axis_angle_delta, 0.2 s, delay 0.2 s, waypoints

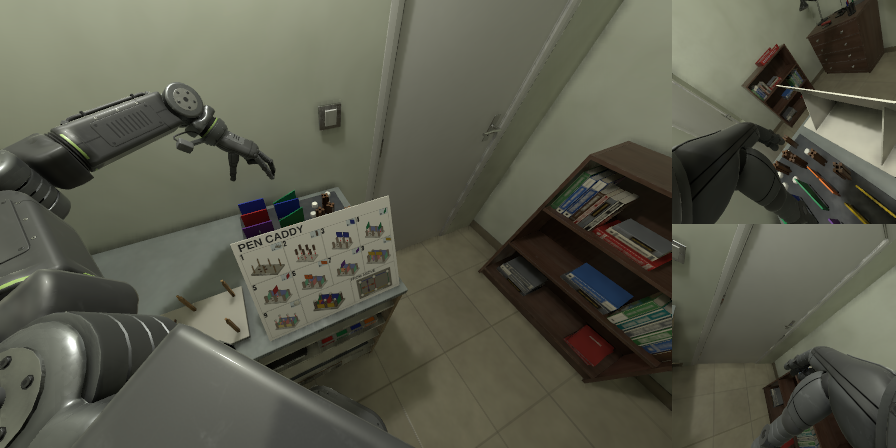R 526 -265 563, 0 0 -100, 100 0 0, 81, tips 13 -10 103, 18 89 104, 3 90 105, -11 90 102, -24 88 86. L 485 423 316, 0 0 -100, -52 86 0, 81, tips 13 11 103, 20 -89 104, 5 -90 105, -8 -34 56, -18 -33 50. Base. Head 23 49. Camera 126 31 678, 61 26 -75, 39 -92 0

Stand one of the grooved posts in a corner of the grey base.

right position: 0.0 0.1 0.0; rotation: 0.51 -0.86 -0.01 0.1
left position: 0.0 -0.9 -2.3; rotation: -0.01 0.01 -1.00 5.7; gripper: 6.7; thumb: 0.0 -1.1 0.1; index: 0.0 1.4 0.1; middle: 0.0 1.1 0.0; ring: 0.0 0.0 0.0; little: 0.1 0.0 0.0
base: 0.0 0.0 0.0
